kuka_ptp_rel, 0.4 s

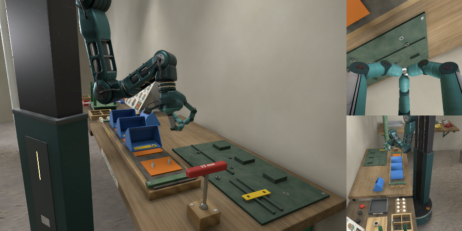R joints 83 4 122 -12 -113 -86, 170 -348 997, 50 -22 -83, 86 9 50, 10, tips 0 -13 136, 12 7 136, -11 7 136. Torso joints 805. Base. Camera -544 -682 1242, 85 45 -26, 48 -88 4

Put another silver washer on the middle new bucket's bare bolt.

PTP_REL {A1 -3.94, A2 1.33, A3 -3.73, A4 -13.44, A5 0.28, A6 -38.15}
GRIP(7.3)
